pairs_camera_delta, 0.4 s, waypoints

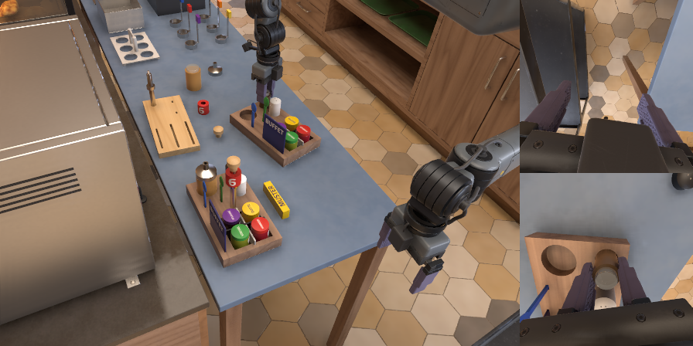R 17 -242 1335, -5 70 71, 57 -56 60, 33. L 264 168 798, -5 70 71, -38 -67 64, 94. Base. Camera 851, 5 -70 -71

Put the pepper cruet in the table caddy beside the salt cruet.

R: position x=-1 y=+9 z=+10 rotation rx=+0.0 ry=+0.0 rz=+0.1 grip=+19 | base forward=+0 left=+0 turn_left=+0.0
